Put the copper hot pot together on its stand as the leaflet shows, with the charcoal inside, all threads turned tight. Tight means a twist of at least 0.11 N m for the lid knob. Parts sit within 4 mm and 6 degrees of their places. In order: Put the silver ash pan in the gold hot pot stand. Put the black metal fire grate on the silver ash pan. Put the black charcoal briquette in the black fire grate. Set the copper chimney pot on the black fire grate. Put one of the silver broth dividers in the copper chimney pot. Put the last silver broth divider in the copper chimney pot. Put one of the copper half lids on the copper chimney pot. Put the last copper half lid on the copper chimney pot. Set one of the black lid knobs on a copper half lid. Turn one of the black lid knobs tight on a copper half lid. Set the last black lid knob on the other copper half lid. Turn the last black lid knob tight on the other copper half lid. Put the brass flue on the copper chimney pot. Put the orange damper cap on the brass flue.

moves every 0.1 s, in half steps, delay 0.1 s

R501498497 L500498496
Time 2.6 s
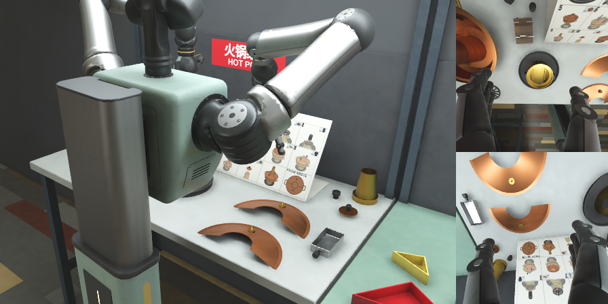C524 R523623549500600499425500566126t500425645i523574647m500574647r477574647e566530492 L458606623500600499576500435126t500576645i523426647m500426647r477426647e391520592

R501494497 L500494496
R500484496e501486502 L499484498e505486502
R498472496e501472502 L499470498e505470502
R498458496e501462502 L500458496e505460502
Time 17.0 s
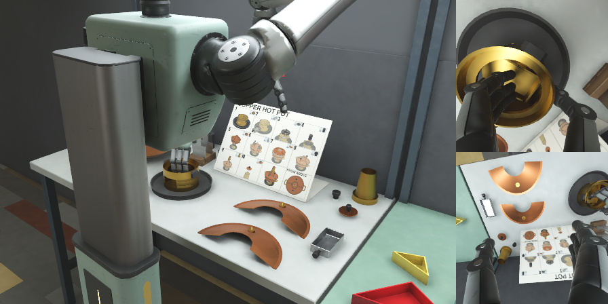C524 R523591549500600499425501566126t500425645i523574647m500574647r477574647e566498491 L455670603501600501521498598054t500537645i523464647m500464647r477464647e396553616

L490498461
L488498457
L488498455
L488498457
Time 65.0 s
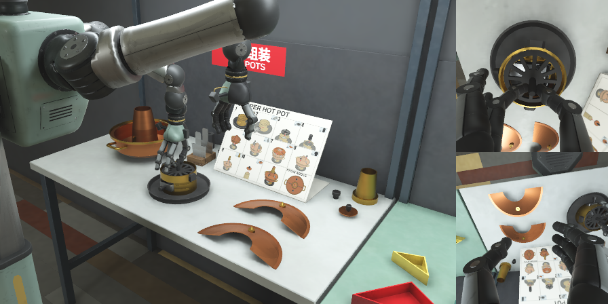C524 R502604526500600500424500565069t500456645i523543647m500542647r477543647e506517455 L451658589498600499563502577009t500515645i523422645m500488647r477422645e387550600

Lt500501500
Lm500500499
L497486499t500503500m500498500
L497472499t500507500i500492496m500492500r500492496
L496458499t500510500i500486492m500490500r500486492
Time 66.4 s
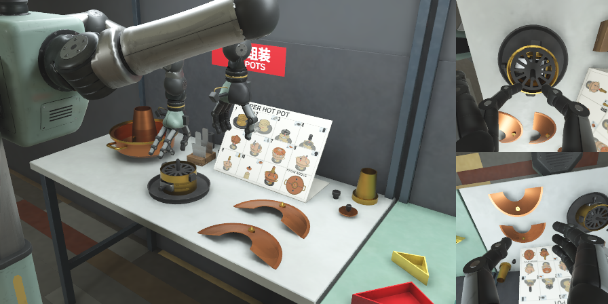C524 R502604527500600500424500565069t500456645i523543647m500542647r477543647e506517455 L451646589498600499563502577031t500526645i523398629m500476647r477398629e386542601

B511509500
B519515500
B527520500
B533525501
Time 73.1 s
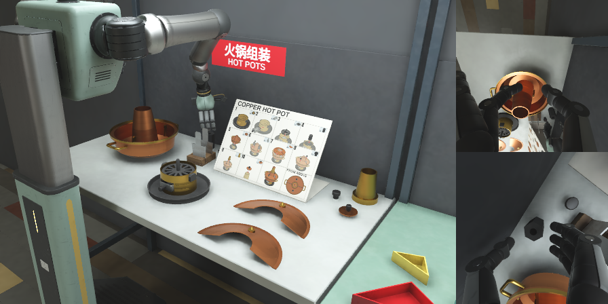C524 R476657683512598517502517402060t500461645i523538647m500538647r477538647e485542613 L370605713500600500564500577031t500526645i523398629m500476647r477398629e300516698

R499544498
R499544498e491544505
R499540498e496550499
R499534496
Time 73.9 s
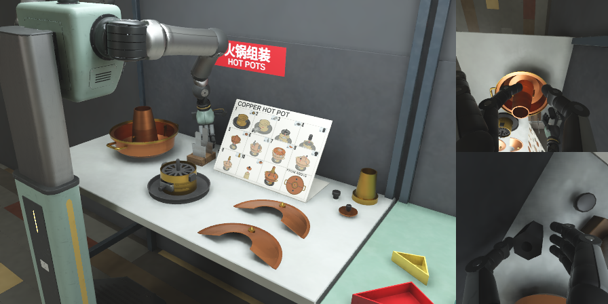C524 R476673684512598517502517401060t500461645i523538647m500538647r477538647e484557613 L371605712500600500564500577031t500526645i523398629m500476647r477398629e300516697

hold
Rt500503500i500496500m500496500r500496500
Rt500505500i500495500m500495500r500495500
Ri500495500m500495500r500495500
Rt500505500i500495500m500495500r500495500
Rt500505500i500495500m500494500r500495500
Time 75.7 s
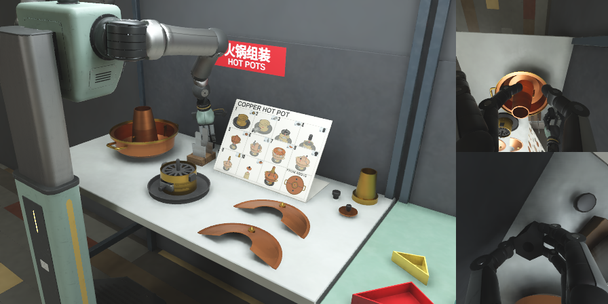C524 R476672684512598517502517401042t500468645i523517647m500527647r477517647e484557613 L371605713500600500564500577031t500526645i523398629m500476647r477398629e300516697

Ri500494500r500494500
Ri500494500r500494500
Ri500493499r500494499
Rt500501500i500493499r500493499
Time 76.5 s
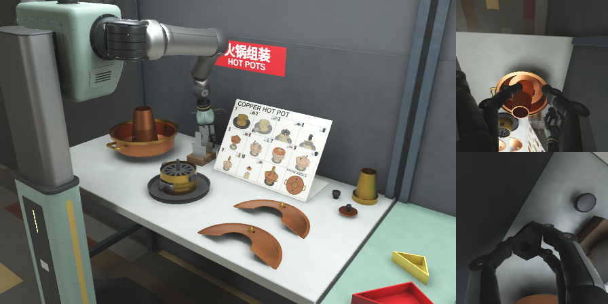C524 R476672684512598517502517401044t500465646i523509648m500527646r477509648e484557613 L370605713500600500564500577031t500526645i523398629m500476647r477398629e300516697

hold
Rt500518495i500490495m500494498r500490495
hold
Rr500489496
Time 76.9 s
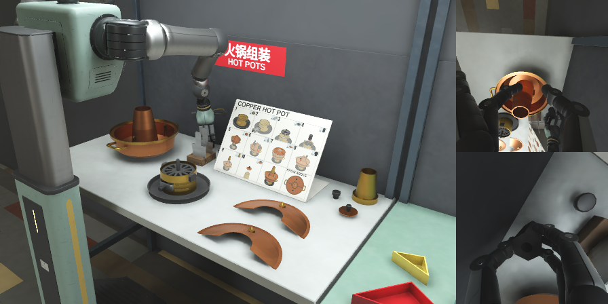C524 R476672684512598517502517401038t500468645i523510647m500523646r477510647e484557613 L370605713500600500564500577031t500526645i523398629m500476647r477398629e300516697

hold
hold
R499486496
R499472498
R499456498
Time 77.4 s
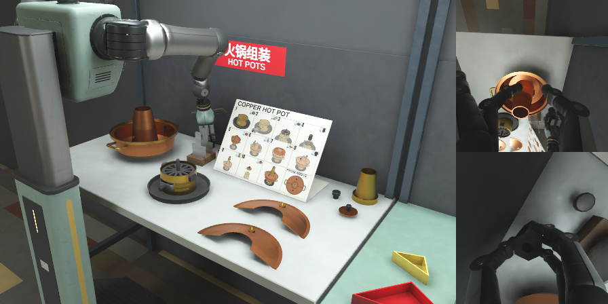C524 R476671683512598517502517401037t500468645i523510647m500523646r477509647e484556613 L370605713500600500564500577031t500526645i523398629m500476647r477398629e300516697

R501442496
R501422496
R501410496
R501406496
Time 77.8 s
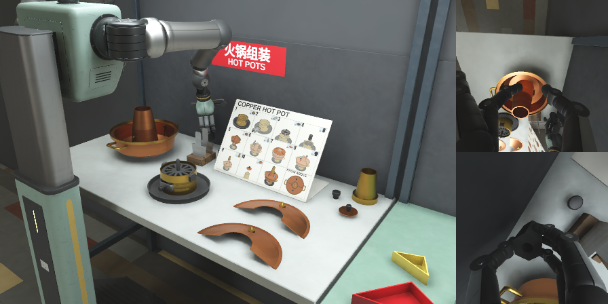C524 R476659684512598517502517402037t500468645i523510647m500523646r477509647e487548611 L371605713500600500564500577031t500526645i523398629m500476647r477398629e300516697

R499406498
R501412497
R501424497
R499444496
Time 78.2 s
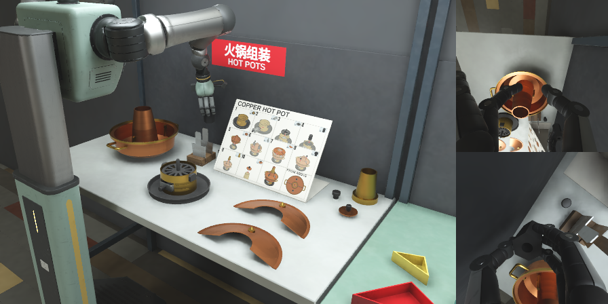C524 R476639683512598518502517402037t500468645i523510647m500523646r477509647e490536608 L370605712500600500564500577031t500526645i523398629m500476647r477398629e300516697

R501462496
R501482497e496486501
R501494497
Rm500494499r500489495
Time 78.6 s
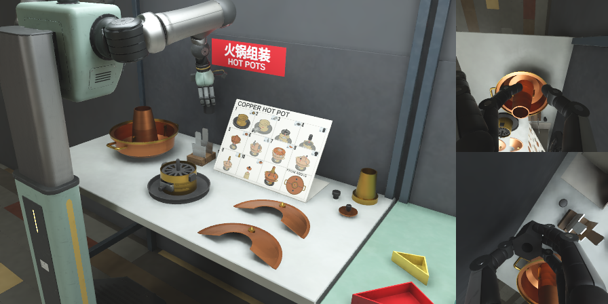C524 R476630683512598517502517402037t500468645i523510647m500523646r477509647e490530606 L371605712500600500564500577031t500526645i523398629m500476647r477398629e300516697

hold
R499498496 B499500499
B492503492
B479509479
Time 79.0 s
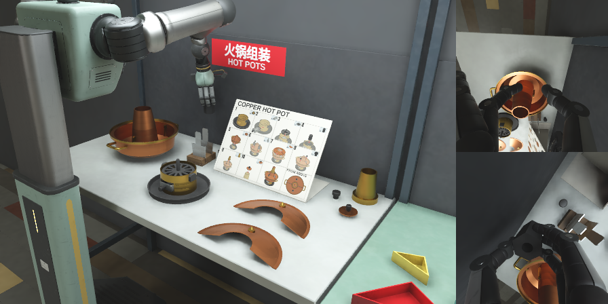C524 R476630683512598517501517401037t500468645i523510647m500523646r477509647e489530606 L371605713500600500564500577031t500526645i523398629m500476647r477398629e300516697

B466515465
B455519455
B449521450
B449522449
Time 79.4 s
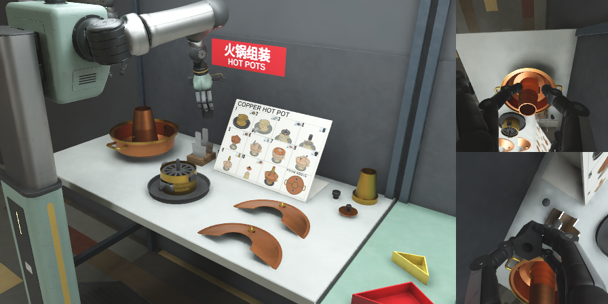C524 R474630665513598516492517402037t500468645i523510647m500523646r477509647e480530587 L372605705500600500571500571031t500526645i523398629m500476647r477398629e299516696

B454520454
B463516462
B477510475
B491504489
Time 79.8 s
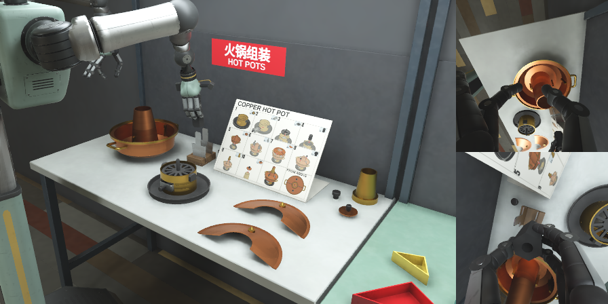C524 R465630638516598514479518404037t500468645i523510647m500523646r477509647e461530561 L370604691500600500580500560031t500526645i523398629m500476647r477398629e299516694

hold
hold
hold
hold
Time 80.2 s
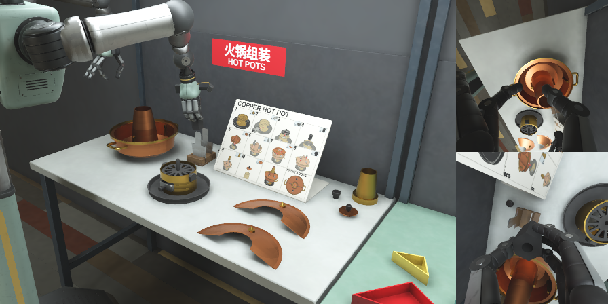C524 R466631636516598513476517404037t500468645i523510647m500523646r477509647e459530558 L372605691500600499581500559031t500526645i523398629m500476647r477398629e300516694

hold
hold
hold
hold
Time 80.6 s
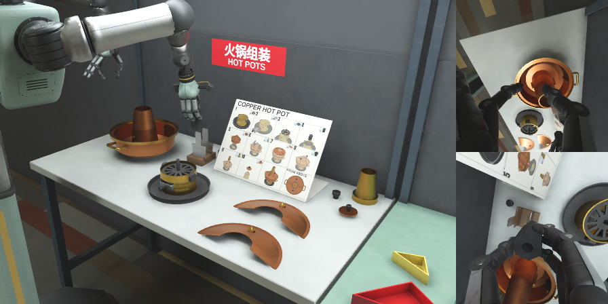C524 R465630635516598514477517404037t500468645i523510647m500523646r477509647e459530558 L370604690500600500581500559031t500526645i523398629m500476647r477398629e299516694

hold
R495498482500490500500t500517496i500490496r500488494
R489496462498478501500
R487494437496462501500
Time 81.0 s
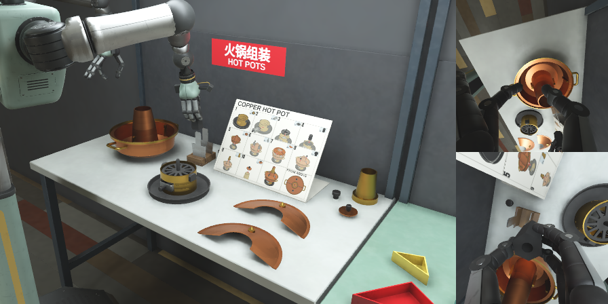C524 R465630635516598514480517404037t500468645i523510647m500523646r477509647e459530556 L371605691500600500581500559031t500526645i523398629m500476647r477398629e299516694

R483496417496448501500
R480498405497440502500
R477498400497436502500
R478496402498436501500
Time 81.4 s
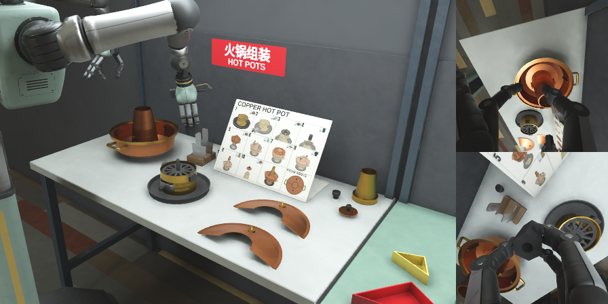C524 R461630618509598515516514402037t500468645i523510647m500523646r477509647e464527541 L371605690500600500581500559031t500526645i523398629m500476647r477398629e299516694

R478500402498436501500
R477502405499436503500e503494411
R480504415501442502500e499496419
R485508433501456502500
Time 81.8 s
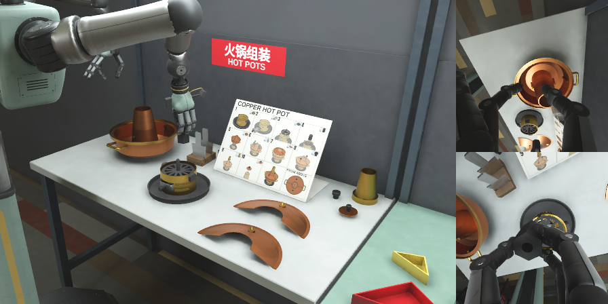C524 R456630597500599517560514421037t500468645i523510647m500523646r477509647e467525520 L371605690500600500581500559031t500526645i523398629m500476647r477398629e299516694

R491510461501474502500e501518461
R496506479500488500500
hold
hold
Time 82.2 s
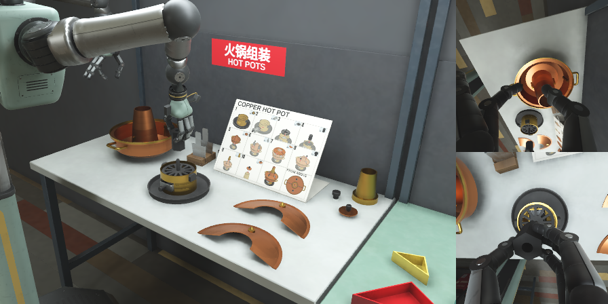C524 R454632587495598518576515437037t500468645i523510647m500523646r477509647e466527509 L371605690500600500581500559031t500526645i523398629m500476647r477398629e299516694

hold
hold
hold
R497512499497500499500
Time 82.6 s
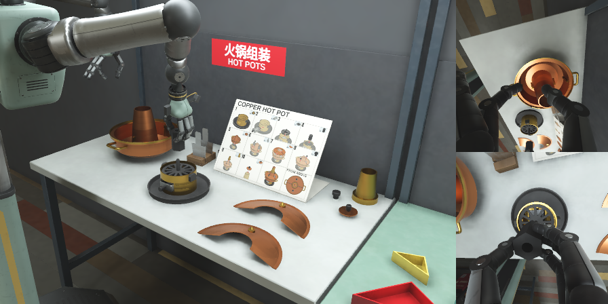C524 R454632587496598517576515437037t500468645i523510647m500523646r477509647e466527509 L371605690500600500581500559031t500526645i523398629m500476647r477398629e299516694

R496528501496500501500
R496534501496500501500e507526524
R496534501494500499500e509536518
R497530499
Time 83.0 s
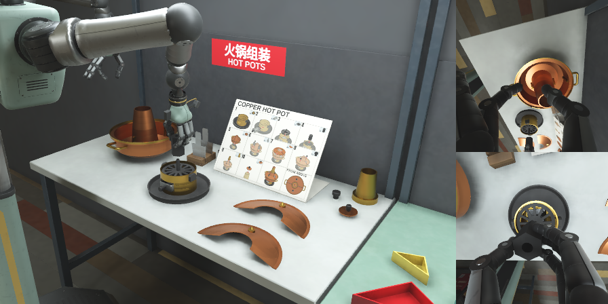C524 R453638587495599514576512437037t500468645i523510647m500523646r477509647e467530513 L371605690500600500581500559031t500526645i523398629m500476647r477398629e299516694

R498526497
R498526497
R499526498
R499530498
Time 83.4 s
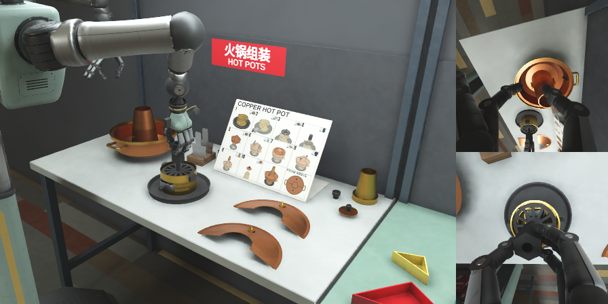C524 R453645587496599513576512437037t500468645i523510647m500523646r477509647e468535515 L371605690500600500581500559031t500526645i523398629m500476647r477398629e299516694

R499532498i500491497m500493498
R499532498
R499526498
R498514497
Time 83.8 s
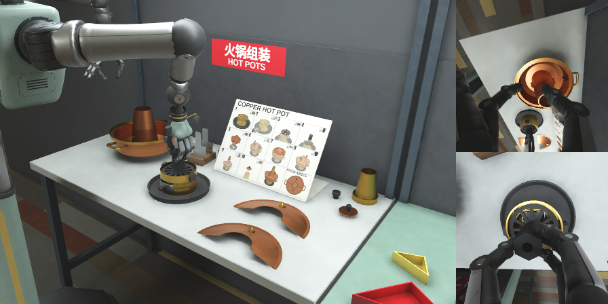C524 R453652587496599513576512437037t500468645i523510647m500523646r477509647e469539517 L371605690500600500581500559031t500526645i523398629m500476647r477398629e299516694

hold
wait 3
R497500499
hold
hold
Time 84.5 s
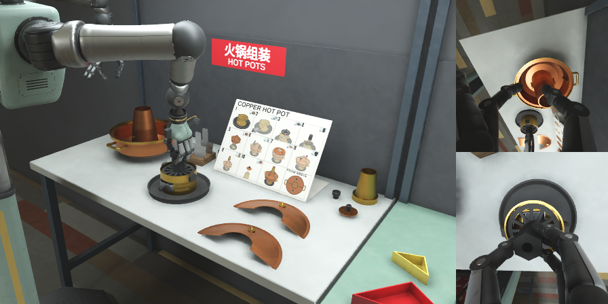C524 R453653587496599513576512437037t500468645i523510647m500523646r477509647e469541517 L371605690500600500581500559031t500526645i523398629m500476647r477398629e299516694

hold
Rt500508499i500495499m500496499r500494498
R499502498498502501500t500499500i500499500m500499500r500499500
Ri500501500m500501500r500501500
hold
Rt500500499i500502500m500502500r500502500
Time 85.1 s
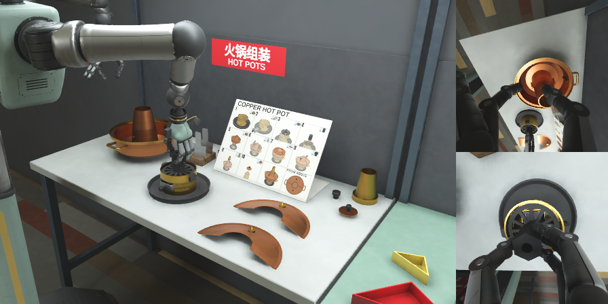C524 R453653587496599512576511436041t500466645i523511648m500524646r477509647e469541518 L371605690500600500581500559031t500526645i523398629m500476647r477398629e299516694

R499498498t500499500r500502500
R499486498t500495500i500506500m500505500r500506500
R499470498t500491500i500513498m500508500r500514499
R499454498t500488500i500518498m500511500r500519499
R499444498t500492500i500517499r500519499
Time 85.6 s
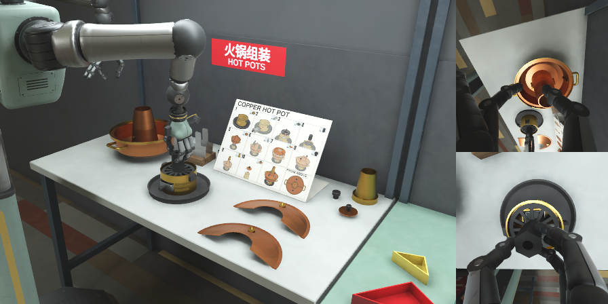C524 R453651587495599512576512436049t500462645i523517647m500529646r477516647e469539517 L371605690500600500581500559031t500526645i523398629m500476647r477398629e299516694

R499452498t500496500i500514500r500515500
R499464498t500501500m500501500r500508500
R499480498i500504500
Rt500503500
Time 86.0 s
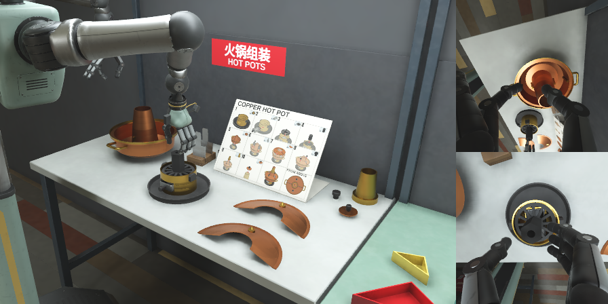C524 R453641588496599513576511436063t500455645i523535646m500536646r477535646e468534514 L371605690500600500581500559031t500526645i523398629m500476647r477398629e299516694

Rt500503500
R499498498t500503500
Rt500503500
Rt500503500 Lt500507502i500504503m500493502r500503503
Rt500504500 Lt500523504i500513509m500480503r500512509
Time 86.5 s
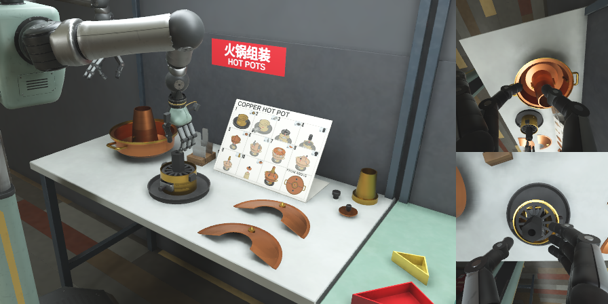C524 R453640588495599512576512436059t500459645i523536646m500536646r477536646e468534514 L371605690500600500581500559032t500526645i523398629m500476647r477398629e299516694

Rt500503500 Lt500540502i500521514m500463502r500522514
Lt500540499i500523513m500462499r500523513
Lt500532495i500517509m500473497r500517509
Lt500518496m500483497
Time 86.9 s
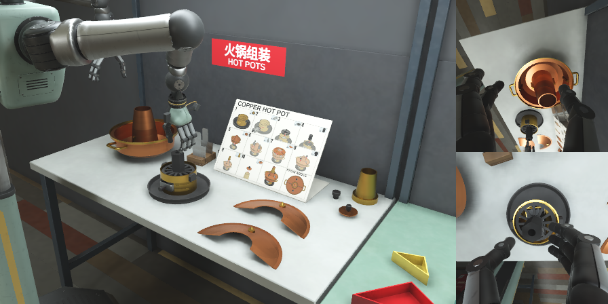C524 R453640588495599512576512436057t500462645i523536646m500536646r477536646e468534514 L371605690500600500581500559107t500563649i523420644m500438650r477420643e299516694

Lt500509497m500491498
hold
R497498499500502500500t500502500i500498500m500498500r500499500 L499500498t500500499i500502500m500501499r500503500
R492494506499516503500t500505500i500495500m500495500r500495500e499492513 L508504502500494500500t500496499i500506500m500505499r500506500
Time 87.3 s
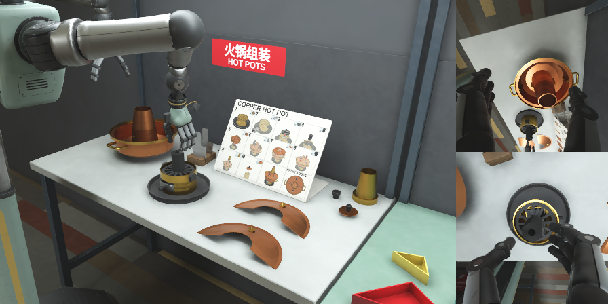C524 R453640588495599512576512436056t500462645i523536646m500536646r477536646e468534514 L371605690500600500581500559126t500574645i523426647m500427647r477426647e299516694

R484490513498532504500t500508500e500494522 L519510507500486500500t500493500i500508500m500508500r500508500
R479490519496548505500t500505500i500495500m500495500r500495500e502502528 L526516509500482500500t500491500i500510500m500509500r500509500
R473494525497558507500t500505500i500495500m500495500r500496500e502506532 L528518510500480500500t500490500i500510500m500510500r500510500
R470496527497564507500t500505500i500495500m500495500r500496500e501506538 L529518512500480500500t500491500i500510500m500511500r500511500
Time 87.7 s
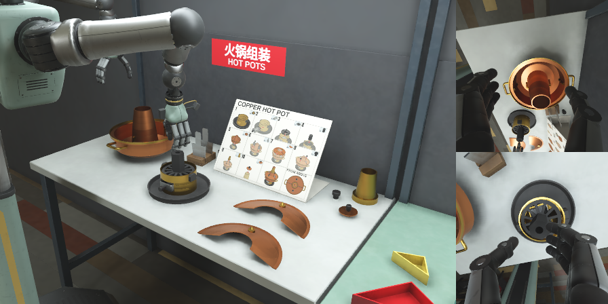C524 R449638591496599512554512417045t500468645i523531646m500531646r477531646e468533518 L375608692500600500574500567112t500566645i523437647m500437647r477436647e303516694

R469496526496566508500t500501500i500499500m500499500r500499500 L529516512502480499500t500493500i500511500m500511500r500511500
R469498526494566506500t500505499i500498500m500498500r500498500 L527516511502480499500t500494500i500511500m500511500r500511500
R470498527494566506500t500501500i500499500m500499500r500499500 L528516510500480500500t500494500i500511500m500511500r500511500
R470498527496566508500t500502500 L528516510499480498500t500493499i500511500m500511500r500511500
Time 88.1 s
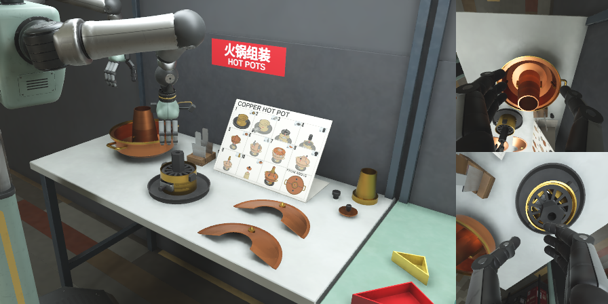C524 R443638598497599510507510401038t500472645i523527646m500528646r477528646e468535526 L382612695500600500563500578090t500558646i523450647m500450647r477450647e311517695

R470498527497566507500t500507499i500497500m500497500r500497500 L528516510499480498500t500492499i500512500m500511500r500511500
R471500524496564505500t500500501i500501500m500501500r500501500e494508542 L528516510502480499500t500491500i500512500m500512500r500512500
R472500526496566505500t500499500i500499500m500499500r500499500e493506543 L528518510502480499500t500490500i500512500m500512500r500512500
R472500526496566505500 L528518510500480500500t500490500i500511500m500512500r500512500
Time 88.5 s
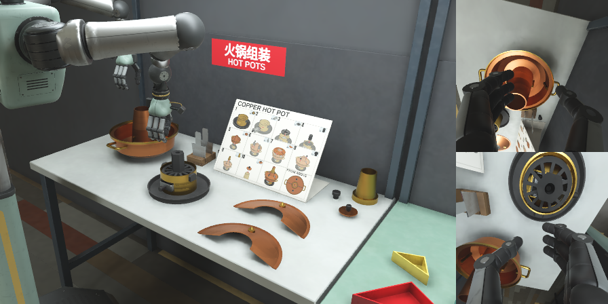C524 R437638604497600509457507410034t500474645i523526646m500526646r477527646e467537535 L389616698500600500550500586068t500549645i523463647m500463647r477463647e317519695

R470500527496566505500 L528518510500480500500t500490500i500505500m500505500r500505500
R472500526496566505500 L528518510500482500500t500490500i500506500m500505500r500505500
R472500526496566505500 L526520509500482500500t500489500
R471500524496566505500 L524522508502482499500t500489500r500503500
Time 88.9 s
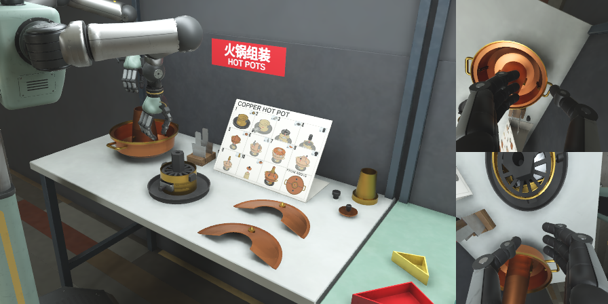C524 R431638610498600507418502442036t500472645i523526646m500526646r477526646e465540544 L395621701500600499537501593048t500538645i523472647m500472647r477472647e325522694

R469500526498566504500 L524522508502482499500t500497499i500503499m500503499r500503499
R469500526498566504500e484494542 L523524506500484500500t500493498i500505499m500505499r500505499
R470500527498566504500e479482548 L522524507500486500500t500497500i500499500m500501500r500501500
R473500528497566502500e479496545 L522526507502486499500t500497500i500501500m500501500r500501500
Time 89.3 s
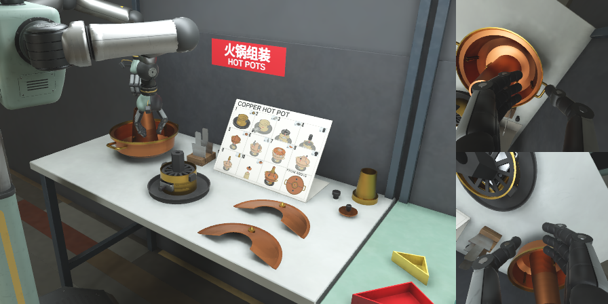C524 R424639617498600506401499489036t500472645i523526646m500526646r477526646e462542553 L401626703500600500524501597036t500530644i523476646m500476646r477476646e331526694

R471502524497566502500e478500543 L519530507502486499500t500492498i500502499m500502499r500502499
R471502524498566504500e479494538 L518530505500488500500t500499500i500499500m500498500r500498500
R472502526498566504500e476500540 L515530504500488500500
R471502524497564502500e480512535 L511532502500490500500i500497501
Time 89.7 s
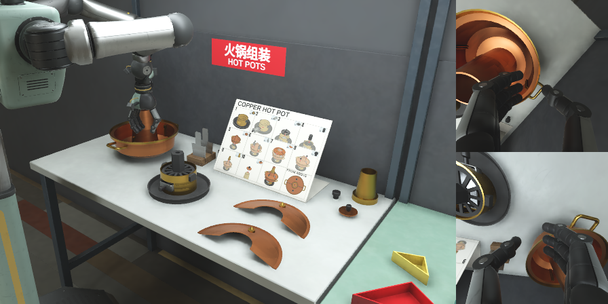C524 R418640623499600504408497539036t500472645i523526646m500526646r477526646e457540563 L405634705500600500514500599032t500526644i523476646m500476646r477476646e337530693

R470500527498566501500e473498539 L511530502502492499500e523518494
R471504524498568501500e473496539 L507536500500494500500
R472502526498566501500e472488538 L507530500
R471510524497566502500e473500535 L502536499502498499500
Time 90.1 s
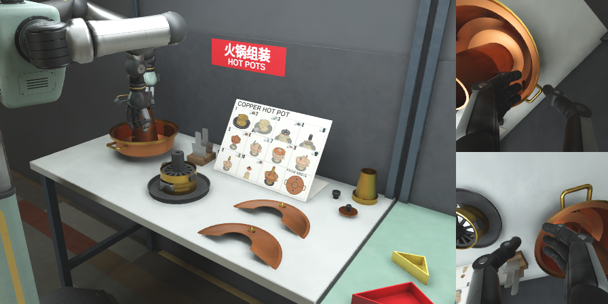C524 R412640629500600503438498579036t500472645i523526646m500526646r477526646e452540572 L408641706500600499509501600035t500527645i523474647m500474646r477474646e342534692

R472508526498566501500e472512533 L502528499502498499500
R472508526498566501500e470504534 L501512497
R472512523498564501500e472508533
R476516518500554500500e476518526 L499498496
